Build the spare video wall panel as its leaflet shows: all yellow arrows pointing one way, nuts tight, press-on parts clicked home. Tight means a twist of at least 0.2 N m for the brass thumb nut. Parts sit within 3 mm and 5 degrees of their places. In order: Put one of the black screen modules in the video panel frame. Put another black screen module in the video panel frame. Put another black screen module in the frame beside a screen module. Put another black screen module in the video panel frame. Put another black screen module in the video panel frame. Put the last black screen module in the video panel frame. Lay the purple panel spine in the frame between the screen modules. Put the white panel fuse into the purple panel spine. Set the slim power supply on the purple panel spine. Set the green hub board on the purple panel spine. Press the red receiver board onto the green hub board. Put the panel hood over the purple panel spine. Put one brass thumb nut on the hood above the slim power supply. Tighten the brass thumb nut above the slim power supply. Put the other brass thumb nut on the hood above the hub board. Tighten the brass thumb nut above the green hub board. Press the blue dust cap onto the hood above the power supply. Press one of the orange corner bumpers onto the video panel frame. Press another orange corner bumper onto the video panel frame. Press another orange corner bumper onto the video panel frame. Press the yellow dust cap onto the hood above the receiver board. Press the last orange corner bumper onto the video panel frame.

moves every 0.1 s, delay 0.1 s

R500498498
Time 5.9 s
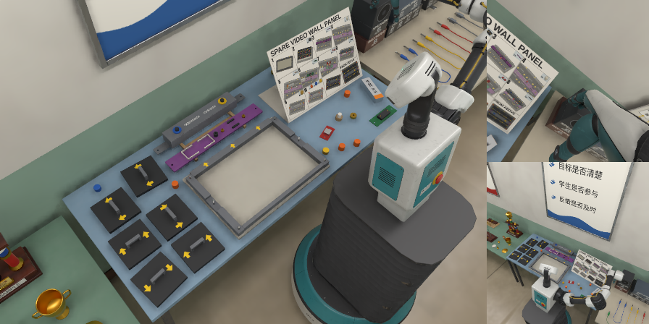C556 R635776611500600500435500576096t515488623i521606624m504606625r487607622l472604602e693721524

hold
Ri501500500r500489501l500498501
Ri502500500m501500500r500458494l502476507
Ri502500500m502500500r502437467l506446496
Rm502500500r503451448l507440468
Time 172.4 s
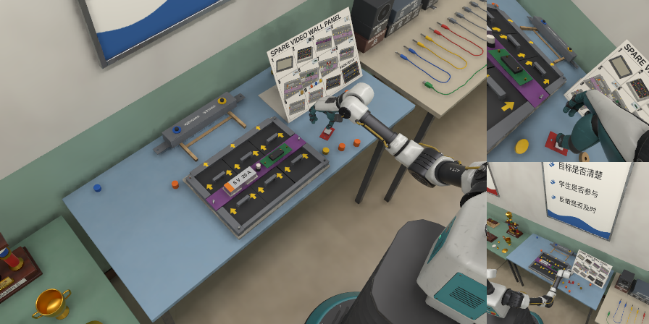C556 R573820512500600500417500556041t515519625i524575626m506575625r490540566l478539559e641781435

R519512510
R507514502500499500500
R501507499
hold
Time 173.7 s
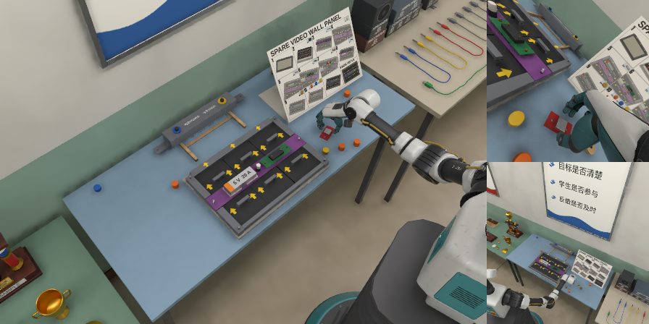C556 R578837515500600500415500553038t515520625i524573626m506574625r490540566l478539559e640781435

hold
hold
hold
R501498498t500506500i500494500m500495500
hold
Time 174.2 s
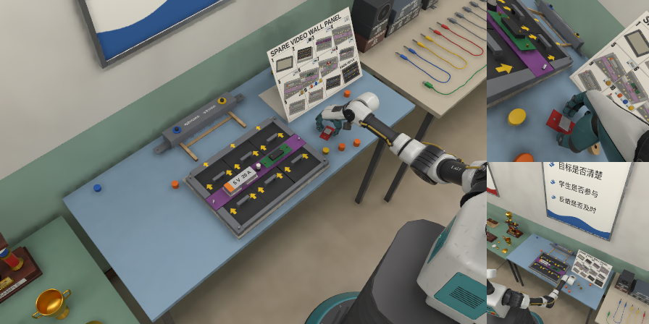C556 R578838515500600500415500553038t515520625i524573626m506573625r490540566l478539559e640781435

Rt500506500i500494500m500495500
Rt500505500i500494500m500495500
Rt500505500i500494500m500495500
Rt500505500i500494500m500495500
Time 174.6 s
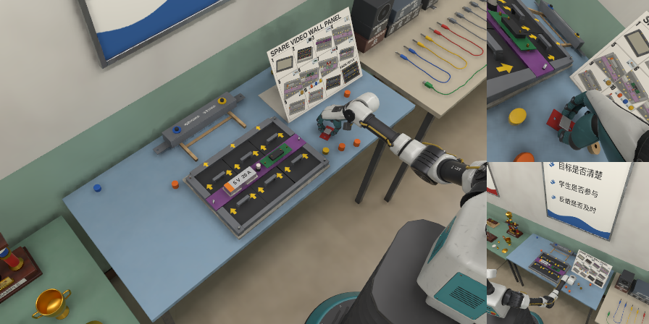C556 R578838515500600500415500553023t515528625i524565626m506566625r490540566l478539559e640782435

Rt500504499i499498499m500500499
Rt501508497i499496498m500499499r500500498l501500499
Rt501512496i499495498m500497498r500500497l501500497
Rt501510497r500500497
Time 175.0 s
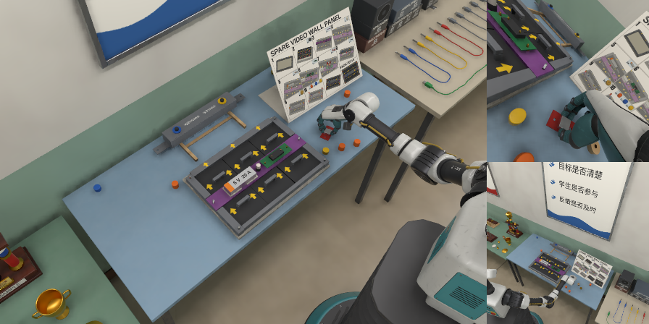C556 R578838515500600500415500553021t515529624i524564626m506565625r490540565l479539559e640782435

R500493499i499493498m500496499r500500497l501500497
R500484498t502509498r500500497
R500472498r500500497l500500498
R500462498
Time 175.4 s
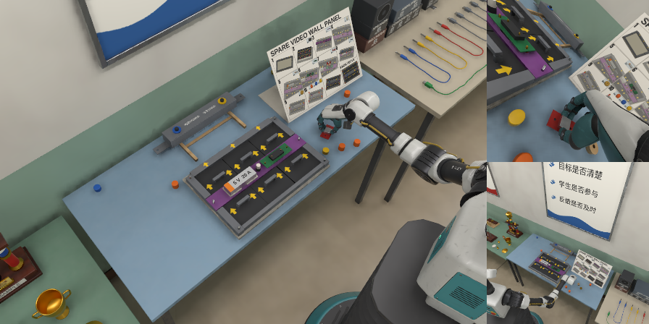C556 R578835515500600500415500553020t515530624i524564626m507565625r490540561l479540555e642781435

R495461495500501499500r500501497l500500498
R484465487500503499500
R471475479500504500500l500501498
R462487474500506500500
